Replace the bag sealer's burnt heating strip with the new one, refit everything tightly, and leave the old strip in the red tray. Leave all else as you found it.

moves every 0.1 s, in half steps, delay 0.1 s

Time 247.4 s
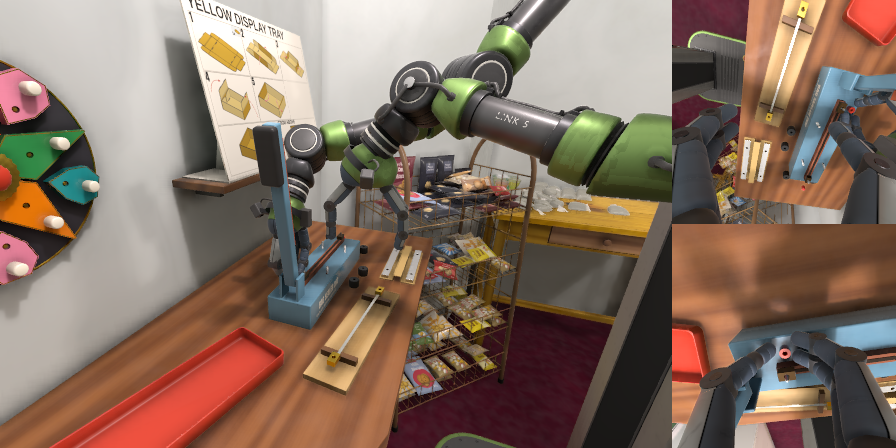C520 R481576392501600500541500591016t500483646i512515646m488516647e567488420 L515551381500600500402500522100t500559646i512442647m488442647e594507317

Rt500505500i500494500m500493500
Rt500501500i500494500m500498500
hold
Rt500502500m500497499
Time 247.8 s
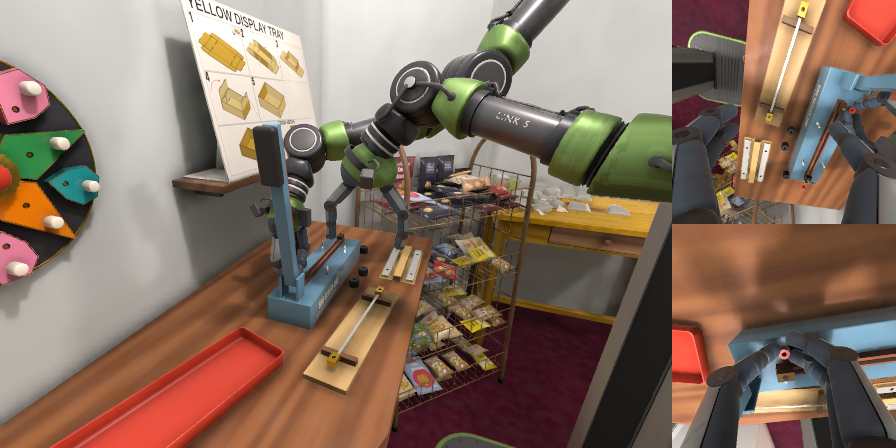C520 R480575392500600500541500591006t500487646i512510647m488511648e567488420 L515551381500600500402500522100t500559646i512442647m488442647e594507317

Rt500506498i500498498m500495498
R502498501t500509496i500496497m500492497
R502494501i500497498
R503486503t500506497m500491497
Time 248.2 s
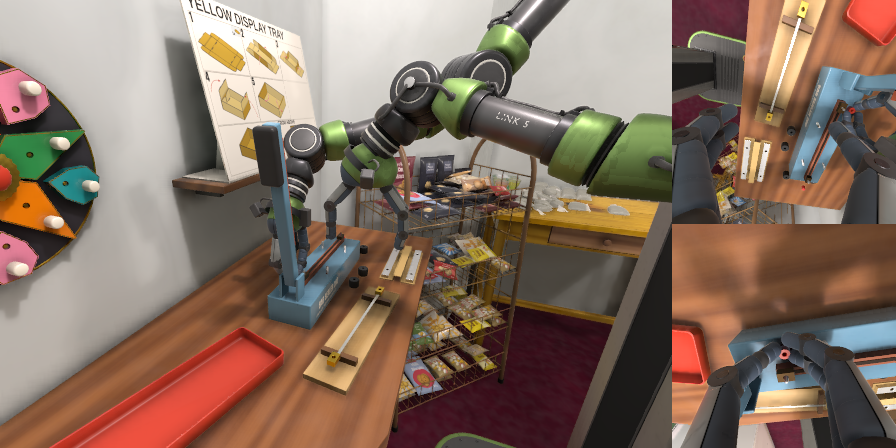C520 R480576392501600500541500591002t500489645i512505645m488511647e567488420 L515551381500600500402500522100t500559646i512442647m488442647e594507317

R505480503m500491497
R506472507t500504499
R507472508
R505478509
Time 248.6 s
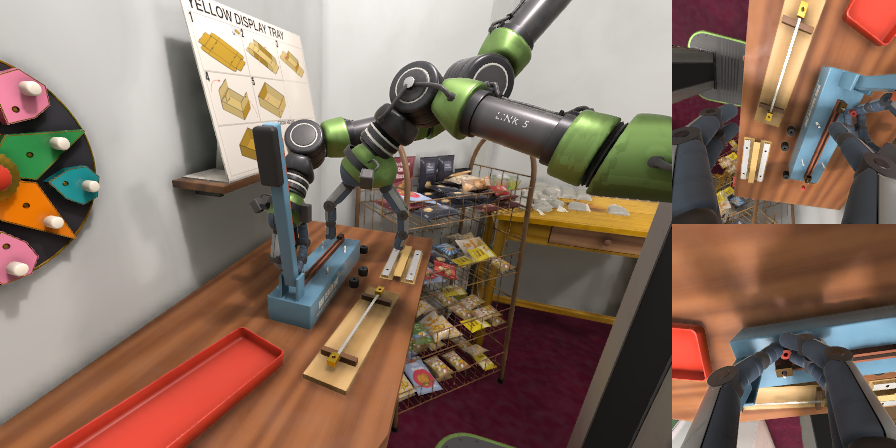C520 R481573393500600500541500591000t500490644i512504645m488512648e569489420 L515551381500600500402500522100t500559646i512442647m488442647e594507317

hold
R502494501
hold
hold
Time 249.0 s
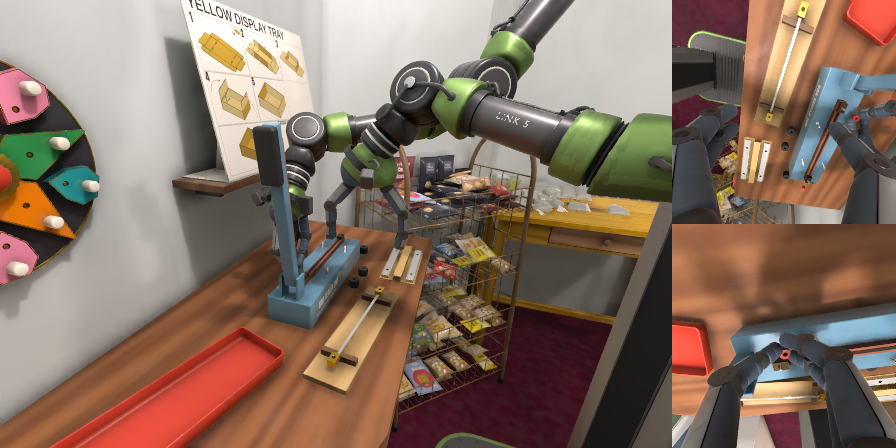C520 R481570394500600500541500591001t500490645i512504645m488511648e570490421 L515551381500600500402500522100t500559646i512442647m488442647e594507317

R510480512502500506500
R520462525504502513500t500505498m500490496
R539460549507502523500
R553470568509502531500
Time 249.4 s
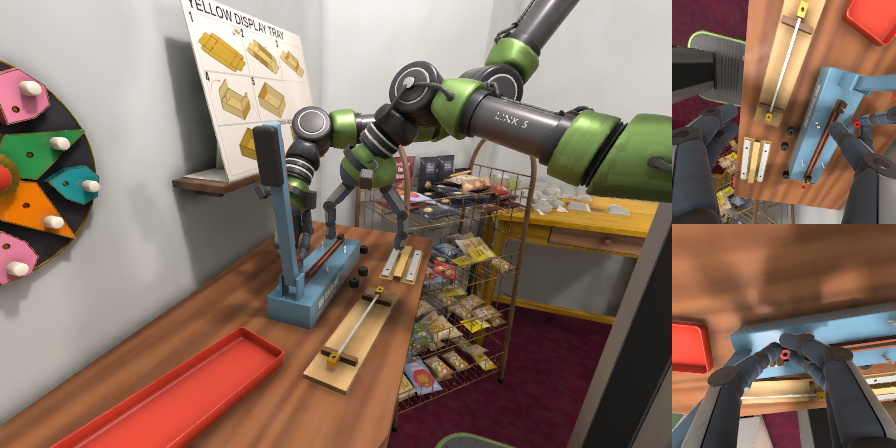C520 R482567396496600501541500591001t500490645i512504645m488511648e574493422 L515551381500600500402500522100t500559646i512442647m488442647e594507317

R563480579512498534500
R562486584515494535500
R561490586516488533500
R559492587517486530500
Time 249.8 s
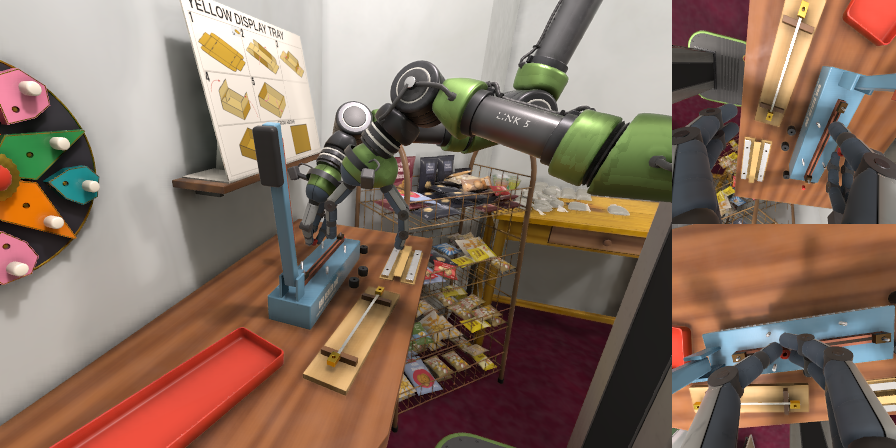C520 R492563409476597508540502592001t500490645i512504645m488511648e595503426 L515551381500600500402500522100t500559646i512442647m488442647e594507317

R559494587519484528500
R559496587521482527500
R559498587523482527500
R559502587523484527500
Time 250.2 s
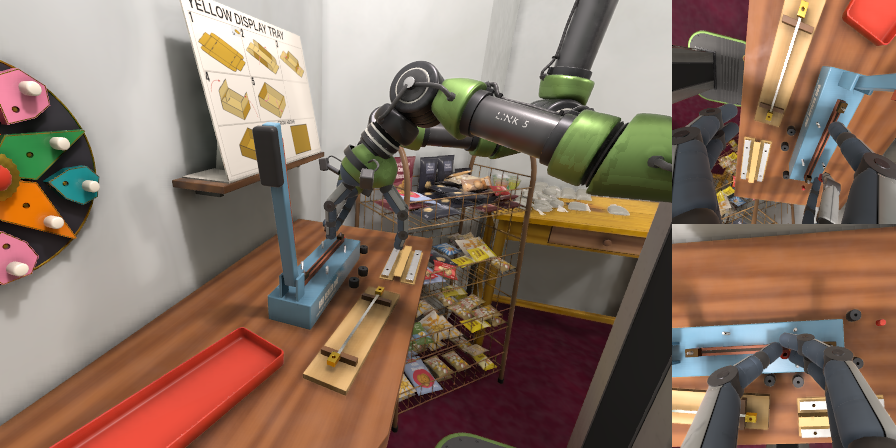C520 R501562424459590515530498595001t500490645i512504645m488511648e613507429 L515551381500600500402500522100t500559646i512442647m488442647e594507317

R559508585521486527500
R559514585523486529500
R558522583523486529500
R557530581525486528500
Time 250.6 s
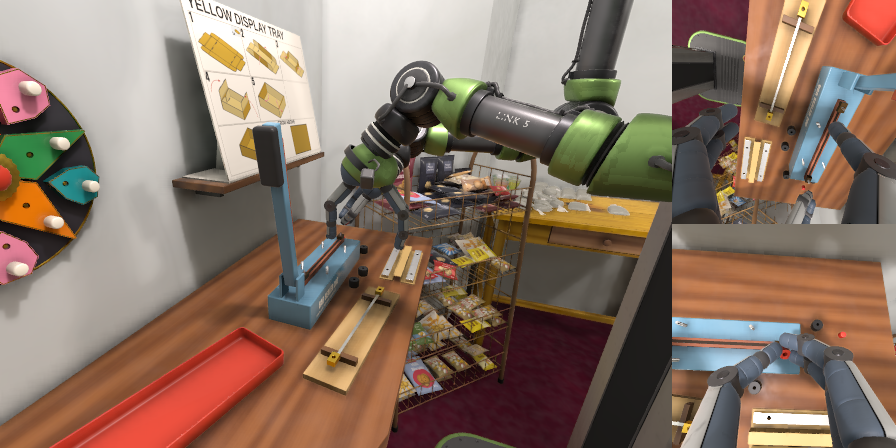C520 R511564439444580521522490597001t500490645i512504645m488511648e628507428 L515551381500600500402500522100t500559646i512442647m488442647e594507317

R555538580527486527500
R554544576529486529500
R553550574531486528500
R551552573532486530500
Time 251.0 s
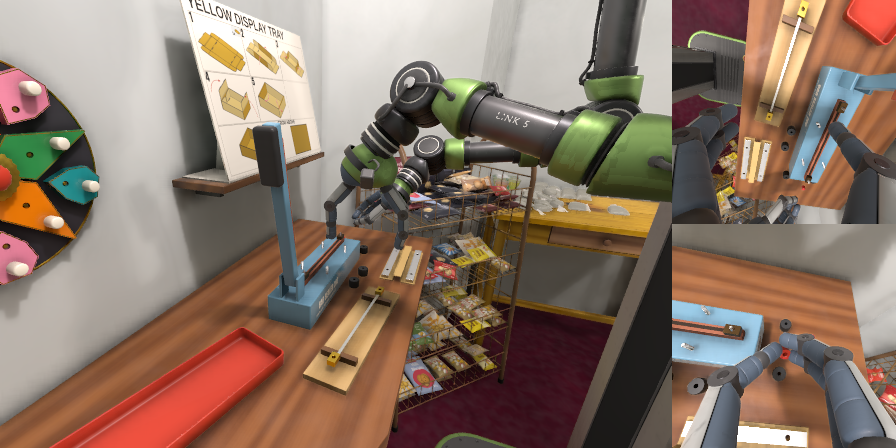C520 R519570453429565527516479596001t500490645i512504645m488511648e637506423 L515551381500600500402500522100t500559646i512442647m488442647e594507317

R548558571531488528500
R543562562529490527500
R532566545520494519500
R518562524512498511500
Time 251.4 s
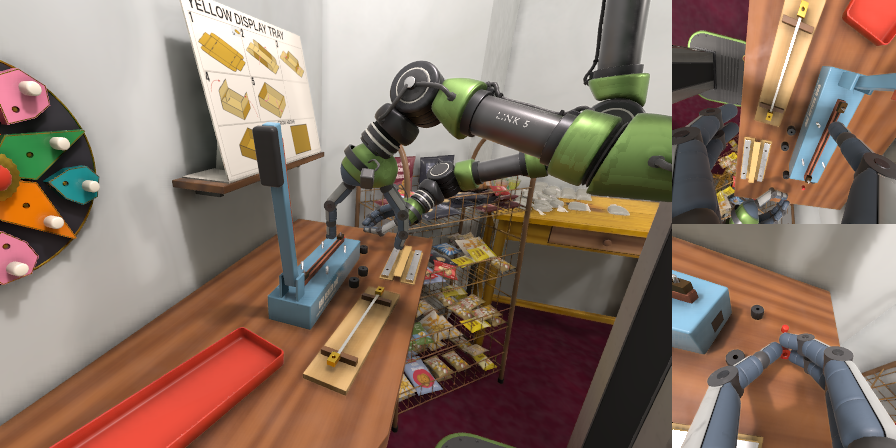C520 R527580465418548531514465593001t500490645i512504645m488511648e637506419 L515551381500600500402500522100t500559646i512442647m488442647e594507317

R509544508506500505500
R504522501
hold
hold
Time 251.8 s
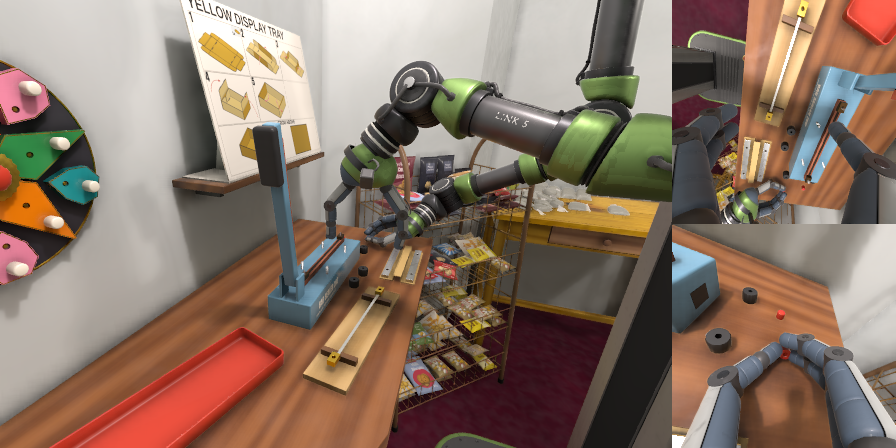C520 R528587467416544532515462591001t500490645i512504645m488511648e633507421 L515551381500600500402500522100t500559646i512442647m488442647e594507317

hold
R501502498
R500506500
R500510500
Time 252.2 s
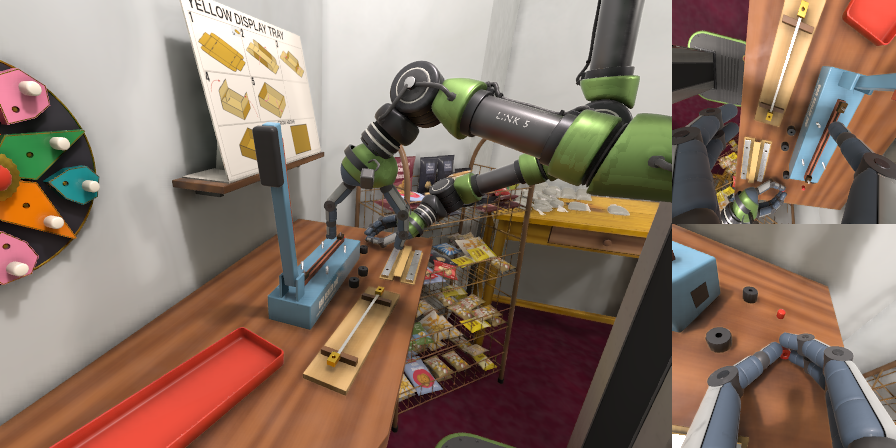C520 R528587467416544532515462591001t500490645i512504645m488511648e633507421 L515551381500600500402500522100t500559646i512442647m488442647e594507317

R500510500
R502510499
hold
R502498499
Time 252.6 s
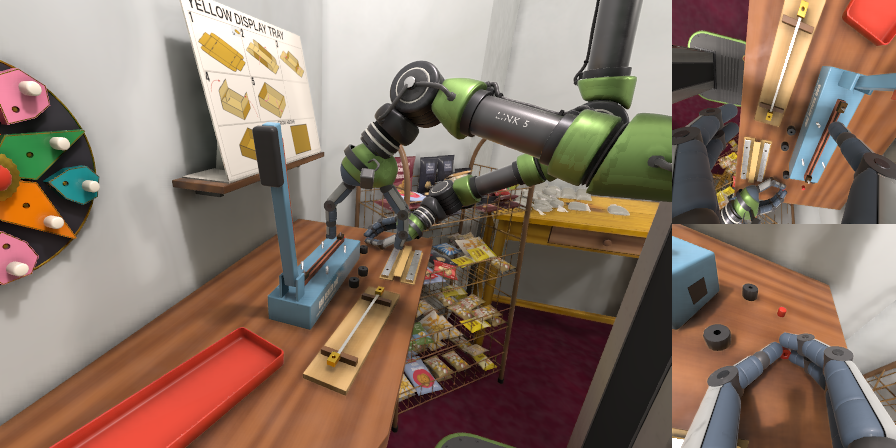C520 R528589467416544532515462591001t500490645i512504645m488511648e632507422 L515551381500600500402500522100t500559646i512442647m488442647e594507317

R502498499t500504499
hold
hold
hold
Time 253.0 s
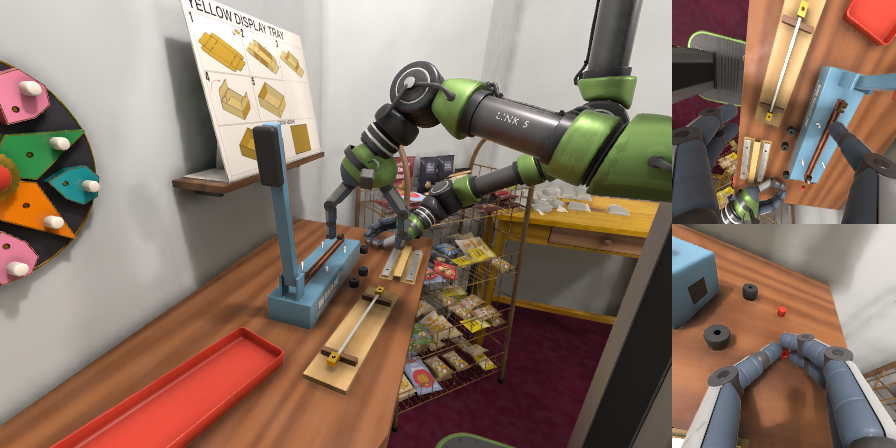C520 R528588467416544532515462591001t500489645i512504645m488511648e632507422 L515551381500600500402500522100t500559646i512442647m488442647e594507317

Rm500489495
Rt500502499m500495498
Rt500501500m500500501
Rt500499500i500502500m500502500
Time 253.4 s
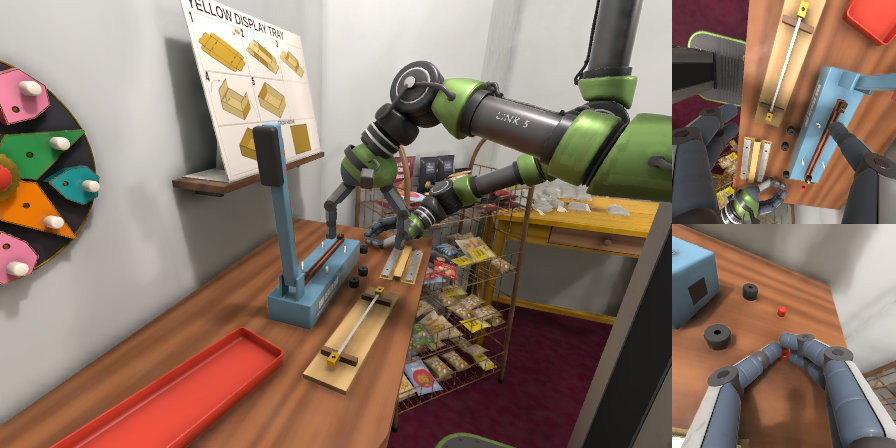C520 R528588467416544532515462591002t500489646i512504645m488511647e632507422 L515551381500600500402500522100t500559646i512442647m488442647e594507317

Rt500497500i500503500m500503500
Rt500496500i500505500m500503499
Rt500492500i500509501m500507499
Rt500492500i500510501m500505499
